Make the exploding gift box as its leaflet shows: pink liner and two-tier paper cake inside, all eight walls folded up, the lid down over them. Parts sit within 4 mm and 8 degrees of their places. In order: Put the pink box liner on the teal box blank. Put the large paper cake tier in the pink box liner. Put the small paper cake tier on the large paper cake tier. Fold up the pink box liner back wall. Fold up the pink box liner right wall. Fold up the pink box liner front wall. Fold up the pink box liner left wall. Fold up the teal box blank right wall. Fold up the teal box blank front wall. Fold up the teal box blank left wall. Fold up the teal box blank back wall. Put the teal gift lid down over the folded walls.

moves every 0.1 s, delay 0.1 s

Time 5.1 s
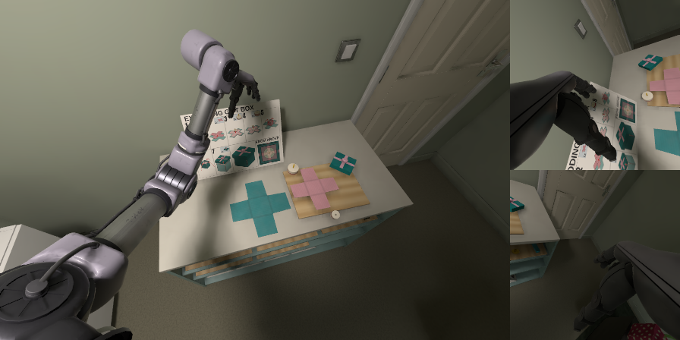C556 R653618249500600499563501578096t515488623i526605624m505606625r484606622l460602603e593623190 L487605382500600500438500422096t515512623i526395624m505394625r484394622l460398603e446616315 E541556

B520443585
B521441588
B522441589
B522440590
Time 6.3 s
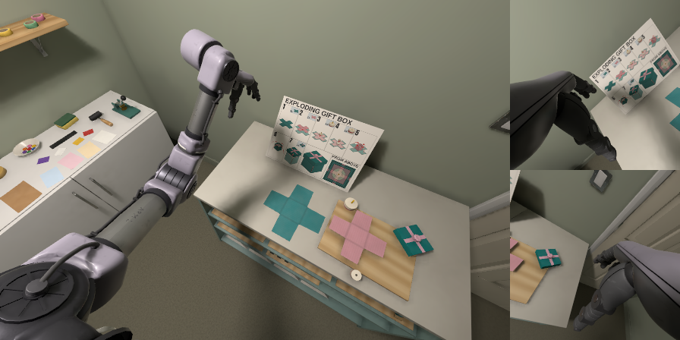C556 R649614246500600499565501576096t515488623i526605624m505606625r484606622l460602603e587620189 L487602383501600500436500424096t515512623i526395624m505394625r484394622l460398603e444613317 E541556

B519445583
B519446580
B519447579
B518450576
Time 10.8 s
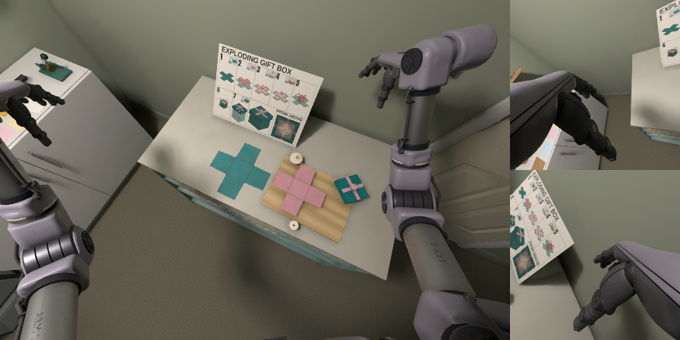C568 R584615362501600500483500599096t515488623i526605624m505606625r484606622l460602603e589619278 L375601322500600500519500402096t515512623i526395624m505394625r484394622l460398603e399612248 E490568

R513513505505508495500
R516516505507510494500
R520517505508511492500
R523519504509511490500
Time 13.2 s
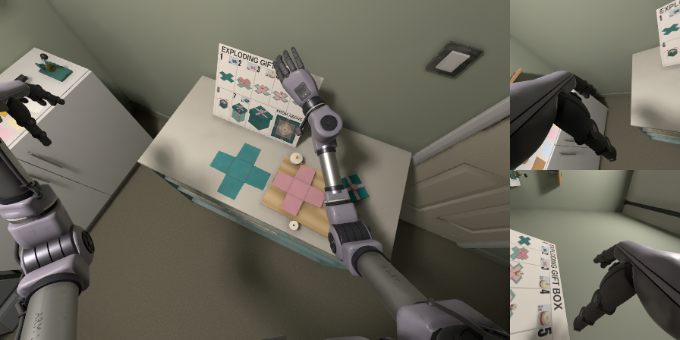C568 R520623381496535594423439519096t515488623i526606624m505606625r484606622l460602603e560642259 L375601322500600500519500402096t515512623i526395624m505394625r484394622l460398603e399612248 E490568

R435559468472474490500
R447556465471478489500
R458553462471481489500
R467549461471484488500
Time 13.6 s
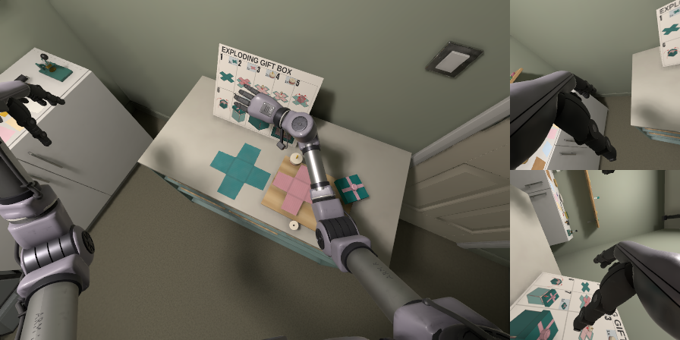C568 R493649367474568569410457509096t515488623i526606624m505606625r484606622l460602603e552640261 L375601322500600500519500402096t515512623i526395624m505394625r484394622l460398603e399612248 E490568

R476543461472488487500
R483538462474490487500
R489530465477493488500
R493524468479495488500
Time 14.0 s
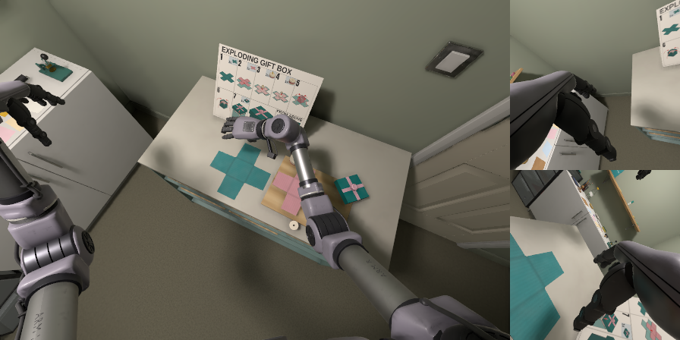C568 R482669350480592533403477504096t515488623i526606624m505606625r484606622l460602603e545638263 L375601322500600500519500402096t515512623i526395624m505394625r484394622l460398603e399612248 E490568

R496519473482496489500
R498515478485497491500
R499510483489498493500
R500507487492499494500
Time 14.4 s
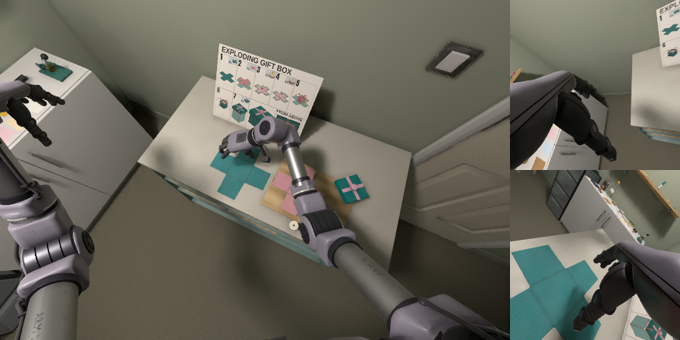C568 R481678337494600508400494502096t515488623i526606624m505606625r484606622l460602603e541636265 L375601322500600500519500402096t515512623i526395624m505394625r484394622l460398603e399613248 E490568

R501504493
R501501497498499499500
hold
R500500500500500500500
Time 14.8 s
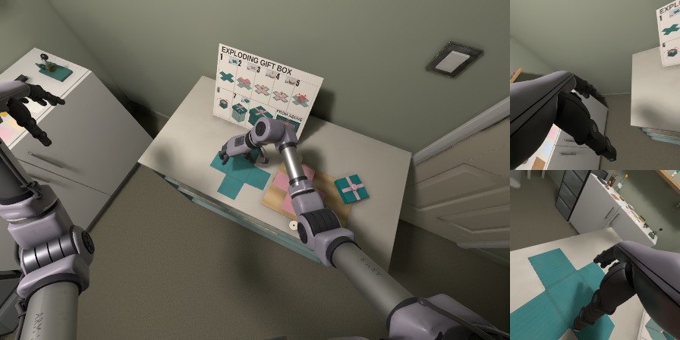C568 R481680333500600500400500501096t515488623i526606624m505606625r484606622l460602603e540635265 L375602322500600500519500402096t515512623i526395624m505394625r484394622l460398603e399613248 E490568

hold
hold
Rm500495500r500499500
Rm500471496r502482501l501495503
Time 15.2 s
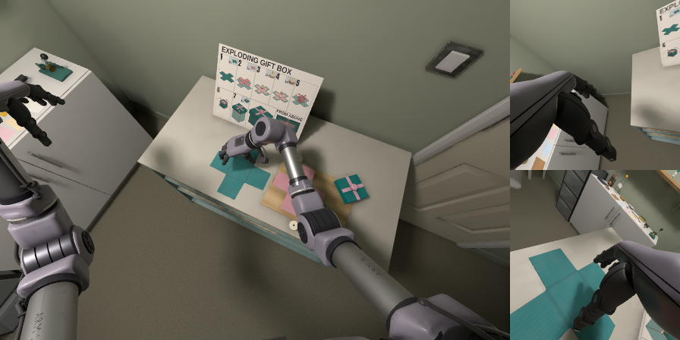C568 R481680333500600500400500501096t515488623i526606624m505606625r484606622l460602603e540635265 L375601322500600500519500402096t515512623i526395624m505394625r484394622l460398603e399612248 E490568

Rm500446477r504452490l507468506
Ri500499500m500446460r505437461l512441488
Rm500467455r503454449l511443462
Rm500488470l506468451
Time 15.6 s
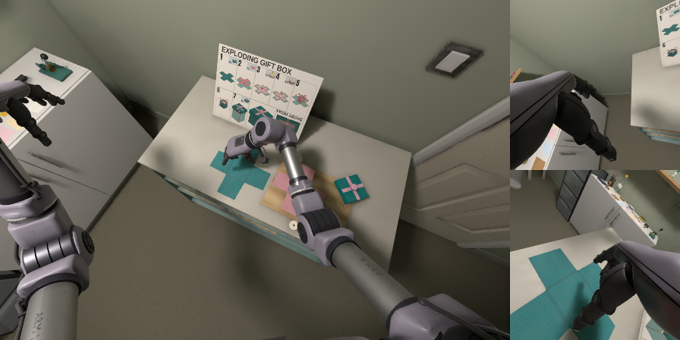C568 R481680333500600500400500501074t515488623i526605625m505549596r489548600l470556603e540635265 L375601322500600500519500402096t515512623i526395624m505394625r484394622l460398603e399612248 E490568

Rm500499488r500498479l501493467
Rm500499496r500500492l500500489
R500501500r500500495l500500497
R500508500
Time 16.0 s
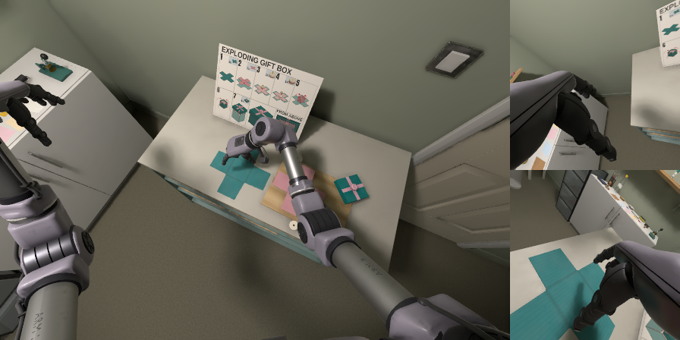C568 R481680333500600500400500501072t515488623i526604624m505544575r489540568l473537561e540635265 L375601322500600500519500402096t515512623i526395624m505394625r484394622l460398603e399612248 E490568

R500517500500500501500
R500526500
R501530500500500501500
R500527500500500501500
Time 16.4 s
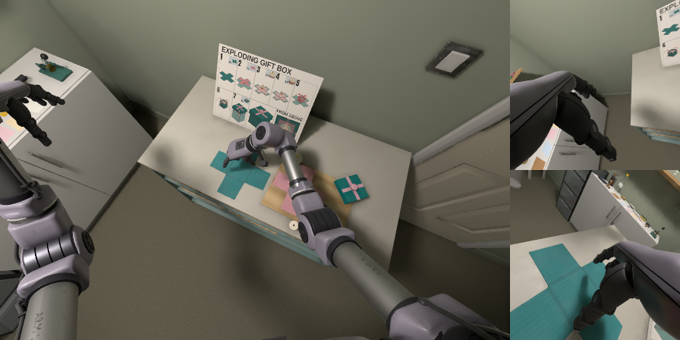C568 R481688333499600500400499501071t515488623i526604624m505543575r489540566l473537560e540635265 L375601322500600500519500402096t515512623i526395624m505394625r484394622l460398603e399612248 E490568

R500519501
R500510501
R500504500
hold
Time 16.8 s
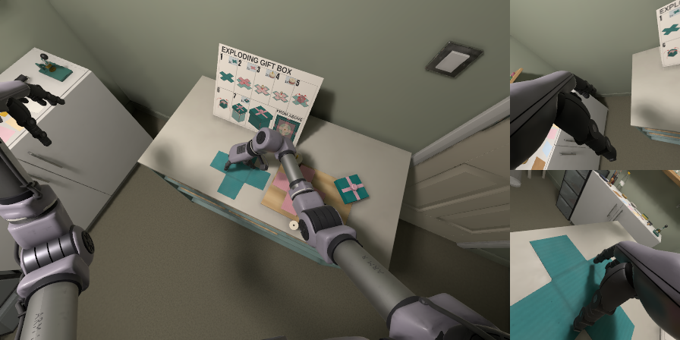C568 R481695333498600500400498501071t515488623i526604624m505543575r489540566l473537560e541634266 L375601322500600500519500402096t515512623i526395624m505394625r484394622l460398603e399613248 E490568

hold
hold
R500501500
R500502500
R500503500
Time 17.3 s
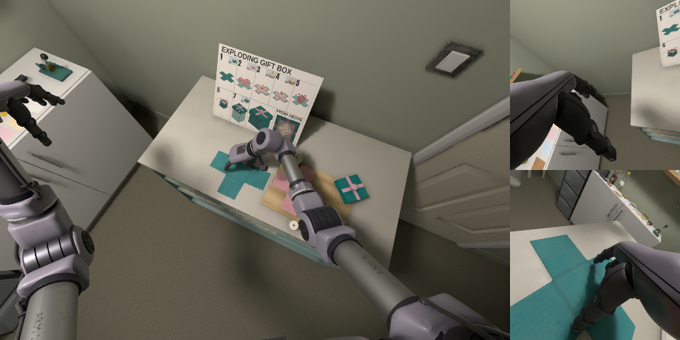C568 R481696333498600500400498501071t515488623i526604624m505543575r489540566l473537560e541635266 L375601322500600500519500402096t515512623i526395624m505394625r484394622l460398603e399612248 E490568

R500503500
R500503500
R500503500
R500503500
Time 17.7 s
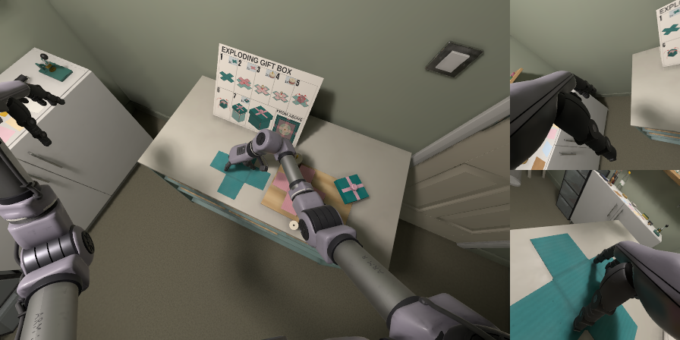C568 R481697333498600500400498501071t515488623i526604624m505543575r489540566l473537560e541634267 L375601322500600500519500402096t515512623i526395624m505394625r484394622l460398603e399612248 E490568

R500503500
R500503500
R500500500
hold
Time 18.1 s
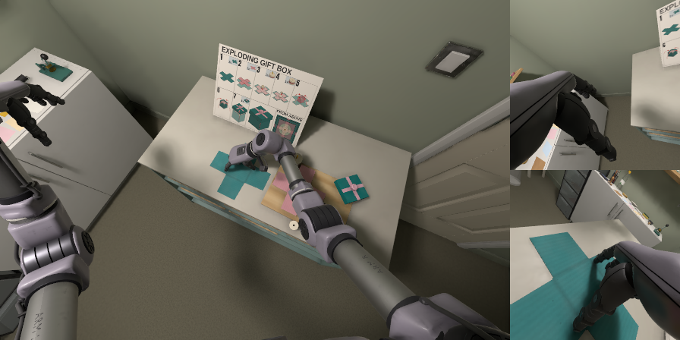C568 R481698333498600500400498501072t515487623i526604624m505543575r489540566l473537560e541634267 L375601322500600500519500402096t515512623i526395624m505394625r484394622l460398603e399613248 E490568

hold
hold
Rt500501500
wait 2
R500502500
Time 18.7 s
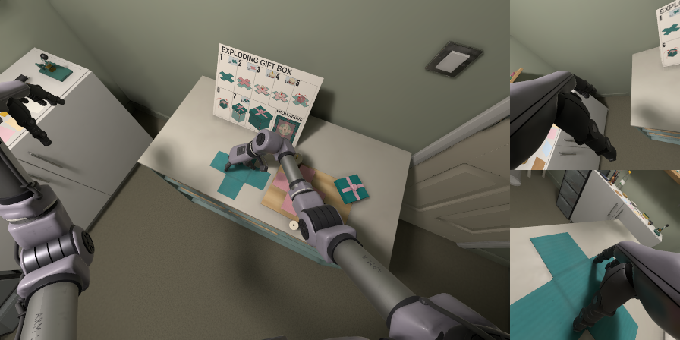C568 R481697333498600500400498501072t515487623i526604624m505543575r489540566l473537560e541634267 L375601322500600500519500402096t515512623i526395624m505394625r484394622l460398603e399613248 E490568

R499503500500502500500
R495502502500507500500
R491502503500511501500t499502501
R489502503500513501500
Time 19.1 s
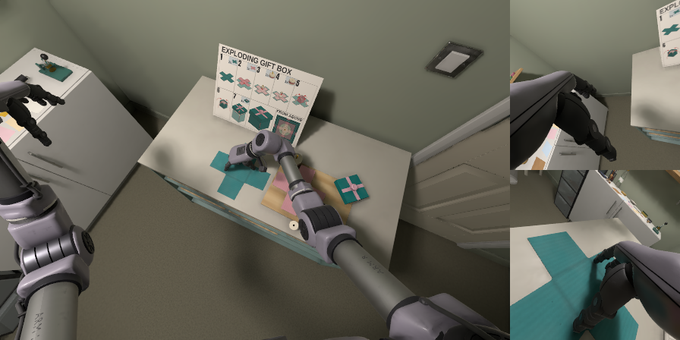C568 R481698333499600500400499505073t515486622i526604624m505543575r489540566l473537560e540634266 L375601322500600500519500402096t515512623i526395624m505394625r484394622l460398603e399613248 E490568

R489502503500514500500t500504501
R488502504500514500500t501506502
R489502503500512500500t502506502
R494502502500508501500t502506502
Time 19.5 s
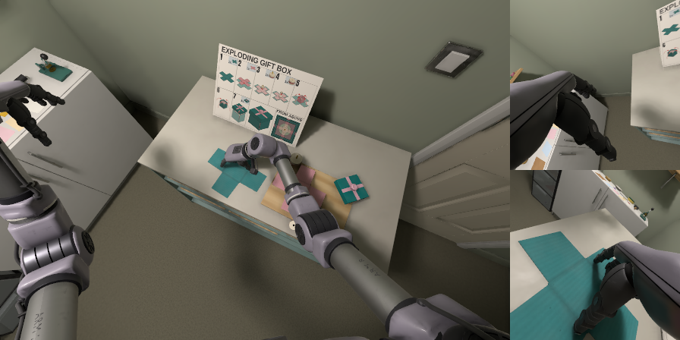C568 R476698335499600500403499524074t514486622i526605624m505543575r489540566l473537560e538635264 L375602322500600500519500402096t515512623i526395624m505394625r484394622l460398603e399613248 E490568

hold
R499502499t502507502
hold
Rt502507502i500498501
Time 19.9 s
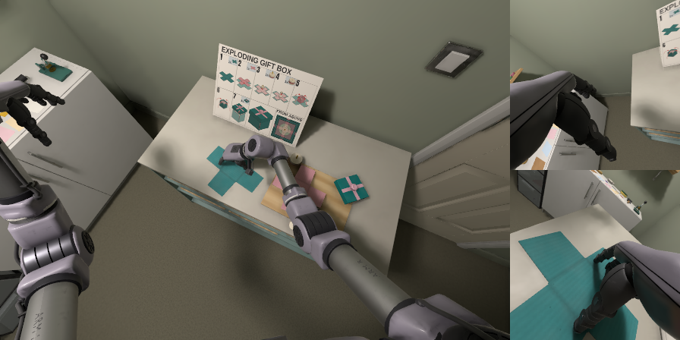C568 R475698336498600500405498530073t514486622i526605624m505543575r489540566l473537560e537636263 L375602322500600500519500402096t515512623i526395624m505394625r484394622l460398603e399613248 E490568

Rt503507502i500497501
Rt502506501i499495501
Rt502505501i500495501
Ri500495501
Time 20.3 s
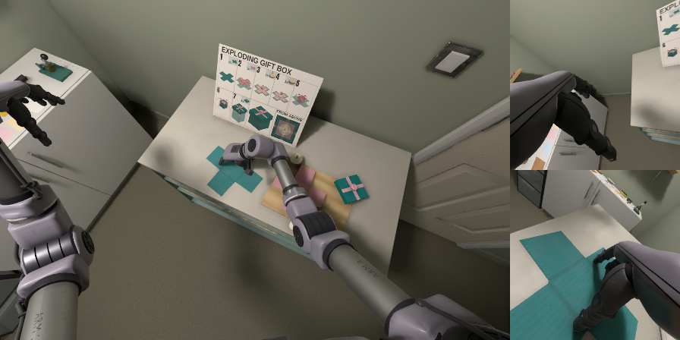C568 R475698336498600500405498530071t515487622i526603625m505543575r489540566l473537560e537636263 L375602322500600500519500402096t515512623i526395624m505394625r484394622l460398603e399613248 E490568

Ri499496501
Ri499495502
Ri499494502
Ri499493502
hold
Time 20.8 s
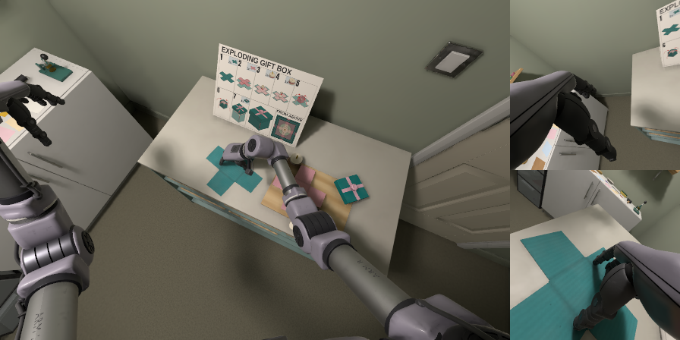C568 R475698336498600500405498530068t516488623i525600626m505543575r489540566l473537560e537636263 L375601322500600500519500402096t515512623i526395624m505394625r484394622l460398603e399613248 E490568

R500503498
hold
Rt500503500i499496500
hold
Ri500497500
hold
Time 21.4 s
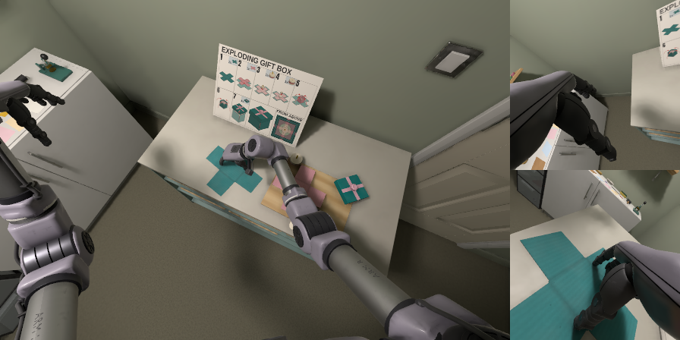C568 R475697336498600500405498530067t516489622i525598626m505543575r489540566l473537560e537636263 L375601322500600500519500402096t515512623i526395624m505394625r484394622l460398603e399613248 E490568

Ri500497501
Ri500496501
Ri500495501
Rt500503501
Ri500495501
Ri500494501
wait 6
R500493498
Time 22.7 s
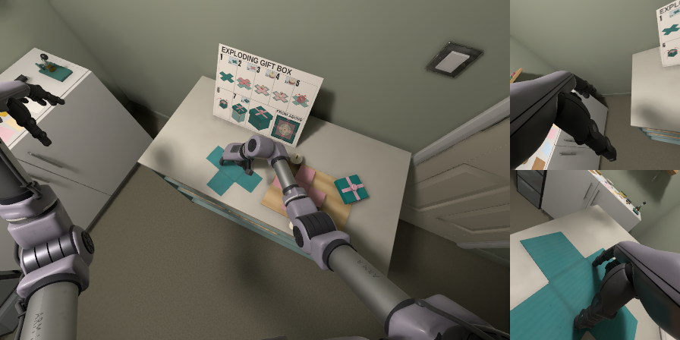C568 R474697336498600500405498531065t515489623i525596626m505543575r489540566l473537560e537636263 L375601322500600500519500402096t515512623i526395624m505394625r484394622l460398603e399613248 E490568

R501480498500499499500
R501465499t499499500i500503500
R505457498500498500500t499497500i501511498
R517459493500495500500i501512498
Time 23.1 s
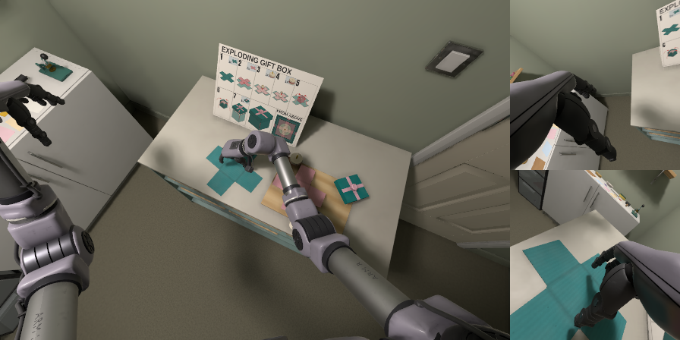C568 R475687335498600501405498530063t515491623i525594627m505543575r489540566l473537560e537637261 L375601322500600500519500402096t515512623i526395624m505394625r484394622l460398603e399612248 E490568

R532466487500492500500t500498500
R546480482500489500500i500504499
R554493479499488499500
R558500478499487499500
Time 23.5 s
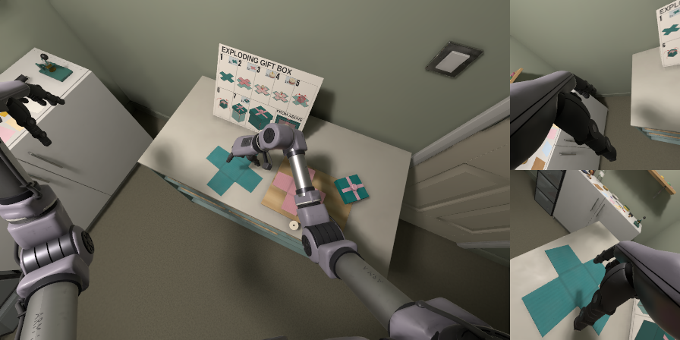C568 R489676330498600501402498518071t515488623i526605625m505543575r489540566l473537560e544641257 L375601322500600500519500402096t515512623i526395624m505394625r484394622l460398603e399612248 E490568

R559501477499487499500
R559501477499487500500
R559501477499487500500
R559501477500487499500
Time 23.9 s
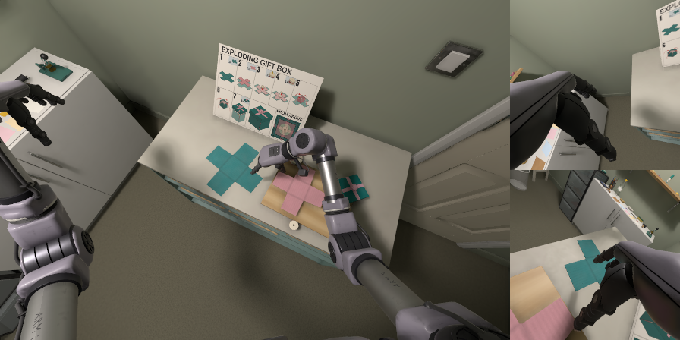C568 R513676321499600501400498500071t515488623i526605625m505543575r489540566l473537560e562645252 L375601322500600500519500402096t515512623i526395624m505394625r484394622l460398603e399612248 E490568

R558501477500488499500
R552506479499489499500
R544511483499490499500
R528517490499492500500
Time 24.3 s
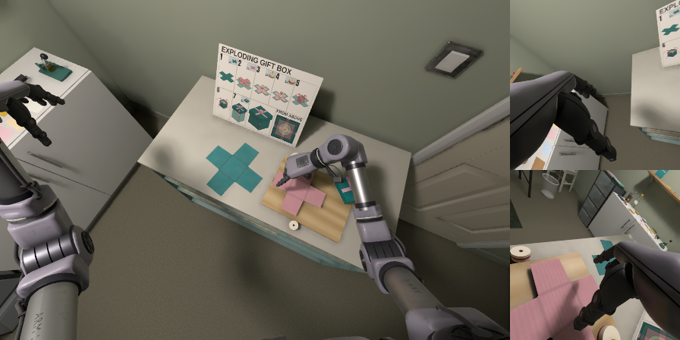C568 R536677312500600501401500484071t515488623i526605625m505543575r489540566l473537560e582644247 L375602322500600500519500402096t515512623i526395624m505394625r484394622l460398603e399612248 E490568

R513519495
R503514499
R500506500500499499500
hold
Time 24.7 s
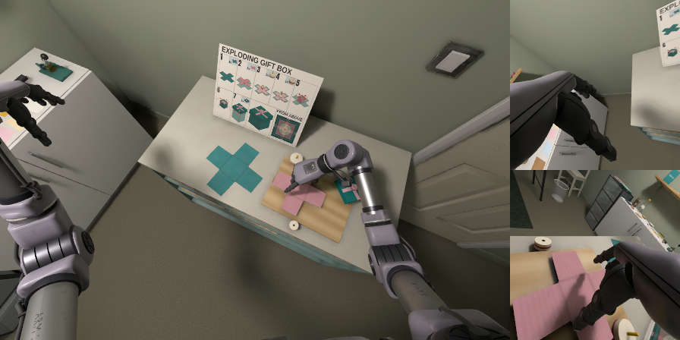C568 R541684310499600500402499479071t515488623i526605625m505543575r489540566l473537560e587643245 L375601322500600500519500402096t515512623i526395624m505394625r484394622l460398603e399612248 E490568

R500499500500500500500
hold
hold
Rt500494498i501509496
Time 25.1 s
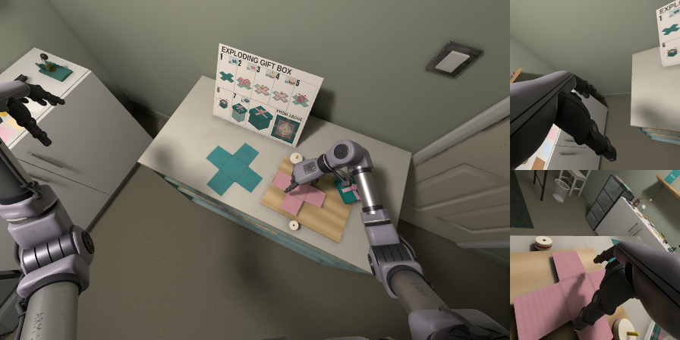C568 R541683310500600500402500478071t515488623i526605625m505543575r489540566l473537560e587643245 L375602322500600500519500402096t515512623i526395624m505394625r484394622l460398603e399612248 E490568

Rt499492497i501511496
hold
hold
hold
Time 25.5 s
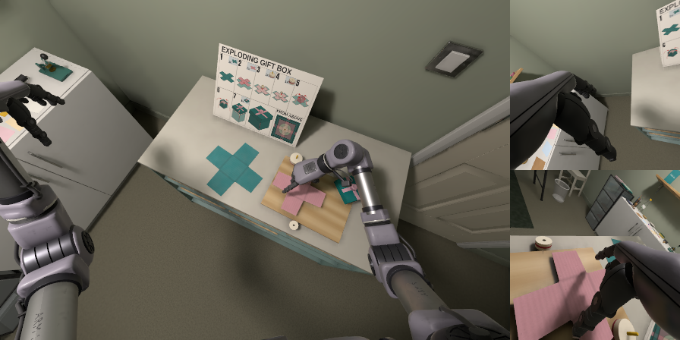C568 R541683310500600500402500478083t514481620i527614620m505543575r489540566l473537560e587643245 L375601322500600500519500402096t515512623i526395624m505394625r484394622l460398603e399612248 E490568

hold
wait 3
R500508501
R501516502
R501520502500501500500
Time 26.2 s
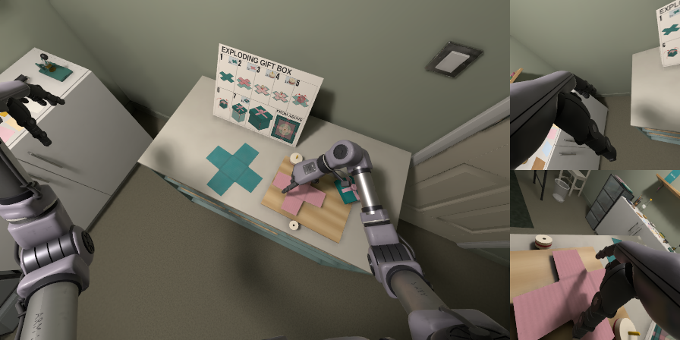C568 R541685310500600500402500478084t514480620i527616620m505543575r489540566l473537560e587643245 L375601322500600500519500402096t515512623i526395624m505394625r484394622l460398603e399612248 E490568

R501520501
R501518500
R501515500
R500508500
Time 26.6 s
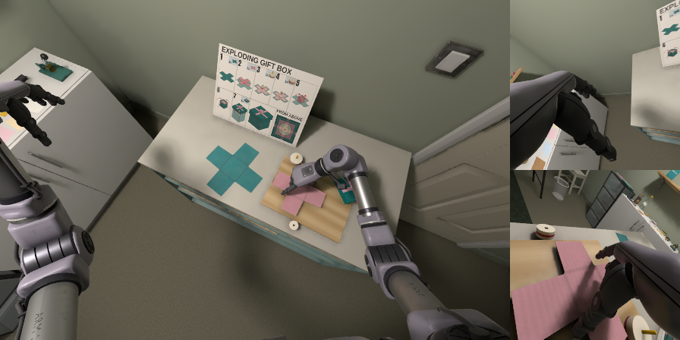C568 R542693311500600500402500479084t514480620i527616620m505543575r489540566l473537560e585644244 L375601322500600500519500402096t515512623i526395624m505394625r484394622l460398603e399612248 E490568

R500503500
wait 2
Rt501511504i498482506
Rt501512504
hold
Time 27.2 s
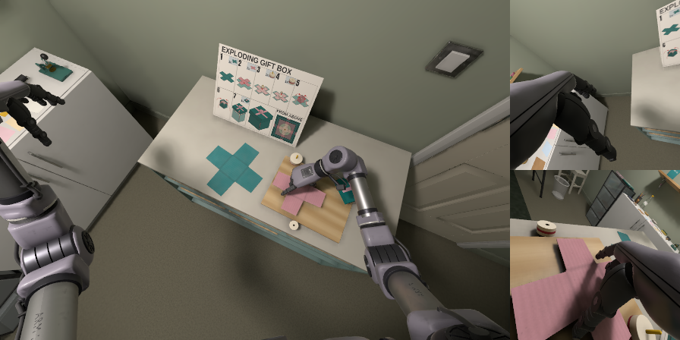C568 R542695311500600500402500479081t514482621i527613621m505543575r489540566l473537560e585644244 L375601322500600500519500402096t515512623i526395624m505394625r484394622l460398603e399612248 E490568

Rt500504501
Rt500508503i499490502m500500498r500500499l500500499
Rt500509503m500500497r500500497l500500497
Rm500500497
Rm500500497r500500497
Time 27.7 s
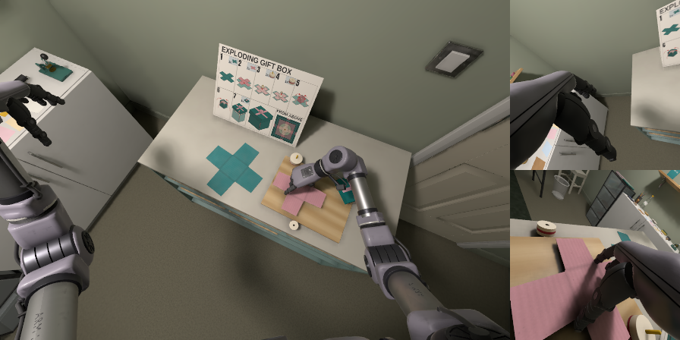C568 R542695311500600500402500479070t514488623i526601625m505543573r489540565l473537559e585644244 L375601322500600500519500402096t515512623i526395624m505394625r484394622l460398603e399612248 E490568

Rt501508502m500500497r500500497l500500498
hold
Rm500500497r500500497l500500498
R500495500
R500485500
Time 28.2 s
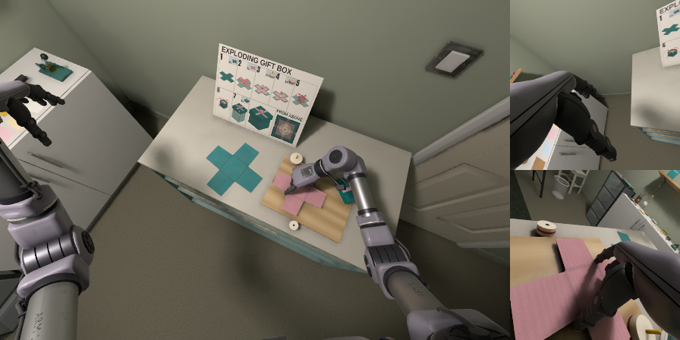C568 R542695311500600500402500479069t514488623i526601625m505543568r489540560l473537555e585644244 L375601322500600500519500402096t515512623i526395624m505394625r484394622l460398603e399613248 E490568

R498472501m500501499r500501499l500501499
R495462502
R483465506500501500500
R465478513500503500500
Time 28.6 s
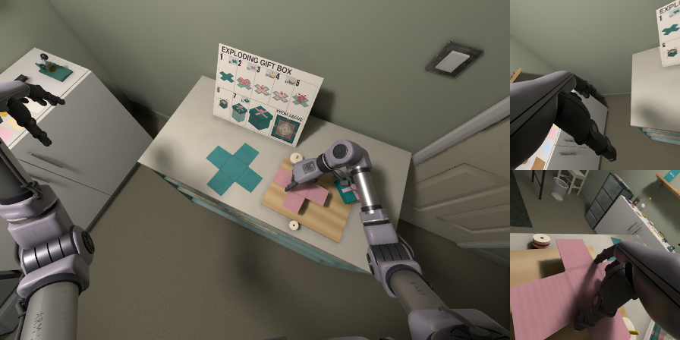C568 R540682311500600501402500479070t514488623i525601625m505544567r488541559l473538554e586643245 L375601322500600500519500402096t515512623i526395624m505394625r484394622l460398603e399612248 E490568

R449491518499504500500
R443497520499504500500
R443499521500504500500
R443500521501505500500
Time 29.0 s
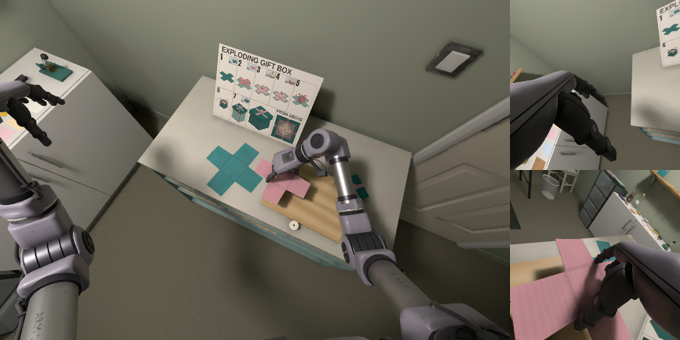C568 R520679318500600499401500485070t514488623i525601625m505544567r488541559l473538554e571644252 L375601322500600500519500402096t515512623i526395624m505394625r484394622l460398603e399612248 E490568

R443500521501505500500
R443499521500505500500
R444499521500504501500
R444500521501504501500
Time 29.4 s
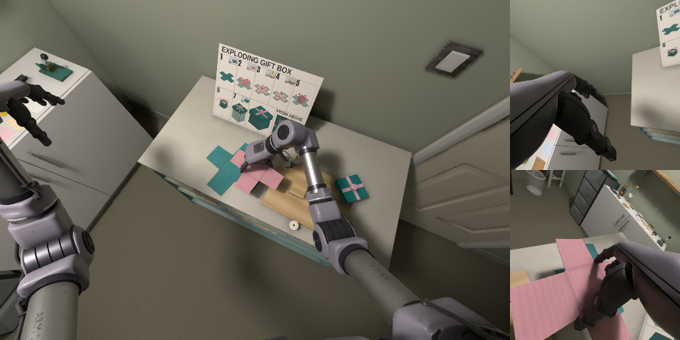C568 R496678327500600499400500491070t514488623i525601625m505544567r488541559l473538554e551641260 L375601322500600500519500402096t515512623i526395624m505394625r484394622l460398603e399613248 E490568

R449507518501504500500
R462518514501504500500
R477525509
R489526504
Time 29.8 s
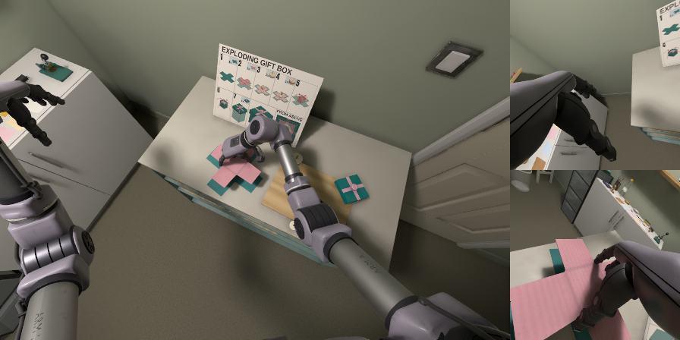C568 R476683333500600499400500496070t514488623i525601625m505544567r488541559l473538554e538633267 L375601322500600500519500402096t515512623i526395624m505394625r484394622l460398603e399613248 E490568

R497519502501501501500
R500510501
hold
R501501500
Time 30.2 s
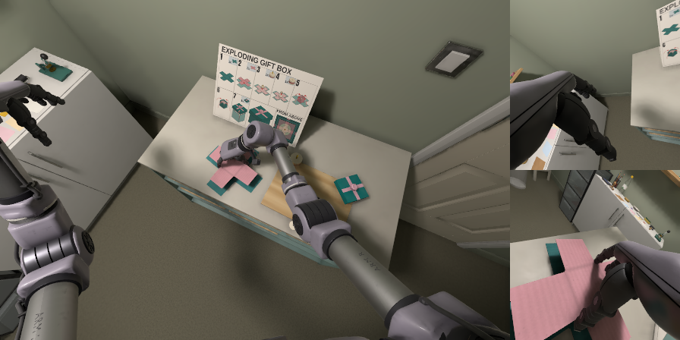C568 R474689334500600500400500497070t514488623i525601625m505544567r488541559l473538554e536631269 L375601322500600500519500402096t515512623i526395624m505394625r484394622l460398603e399612248 E490568

hold
hold
R500509502
R500518503
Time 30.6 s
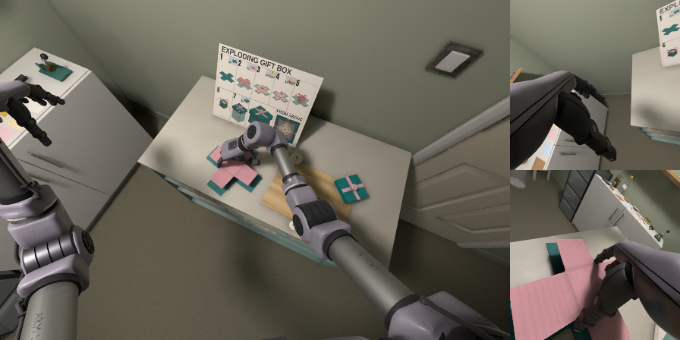C568 R475689334499600500400499497070t514488623i525601625m505544567r488541559l473538554e536631269 L375601322500600500519500402096t515512623i526395624m505394625r484394622l460398603e399612248 E490568

R501521503499500500500
R501517502
R500510501
hold
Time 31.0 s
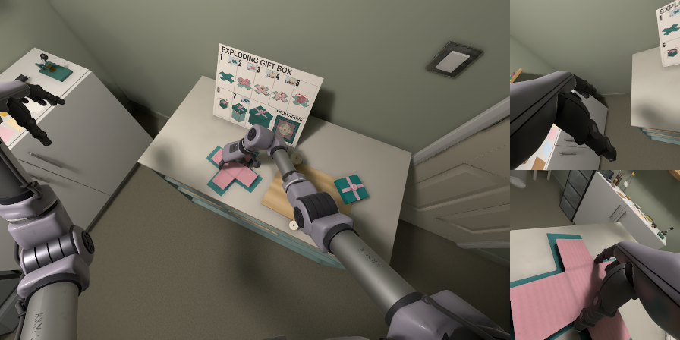C568 R475697335499600499400499497070t514488623i525601625m505544567r488541559l473538554e537627273 L375601322500600500519500402096t515512623i526395624m505394625r484394622l460398603e399613248 E490568

hold
hold
Rt499496499i500502500l500501499
Rt499493497i500503499
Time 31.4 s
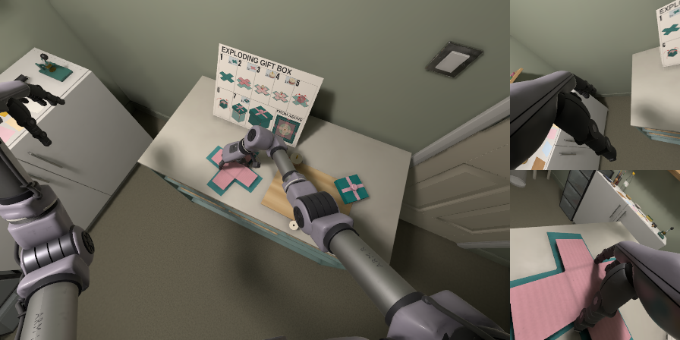C568 R475698335499600499400499497070t514488623i525601625m505544567r488541559l473538554e536627274 L375601322500600500519500402096t515512623i526395624m505394625r484394622l460398603e399613248 E490568

Rt499493497i500503499
Rt499493497i500503499
Rt500498499i500503499
Rt500499500i500503499
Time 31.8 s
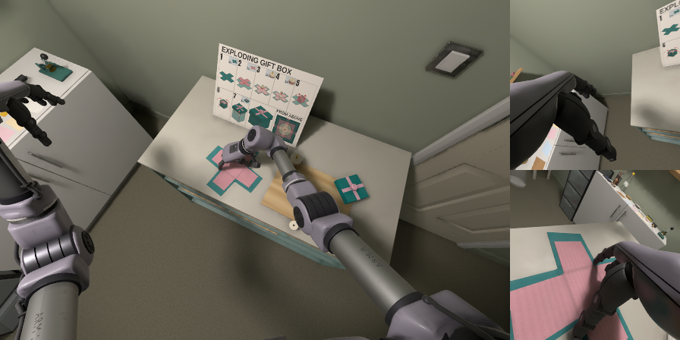C568 R475698335499600499400499497080t513479620i526604624m505544567r488541559l473539553e536627274 L375601322500600500519500402096t515512623i526395624m505394625r484394622l460398603e399612248 E490568

Rt500497499i500503499
Rt500499499
Rt500499500i500501500
Rt500501500
Rt501504502
